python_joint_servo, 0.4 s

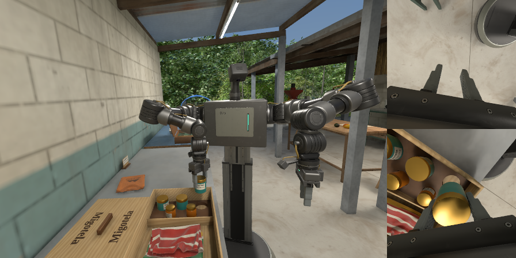R joints 102 19 -114 134 -68 -5 140, 366 -153 151, 0 -1 -100, -88 47 -1, 59. L joints 111 36 -117 107 -71 12 69, 514 279 211, 0 0 -100, -100 -1 0, 38. Torso joints 777. Base. Camera 1193 90 602, -94 -30 -19, -29 95 -5
right.servo_j([1.784, 0.327, -1.988, 2.347, -1.191, -0.090, 2.450])
right.gripper.move(0.059)
left.servo_j([1.933, 0.630, -2.047, 1.866, -1.243, 0.202, 1.206])
left.gripper.move(0.038)
torso.move(0.777)
base.move(0.000, 0.000, 0.000)

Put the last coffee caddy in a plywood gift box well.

right.servo_j([1.668, 0.324, -2.033, 2.277, -1.178, -0.200, 2.389])
right.gripper.move(0.049)
left.servo_j([1.933, 0.632, -2.047, 1.866, -1.243, 0.201, 1.205])
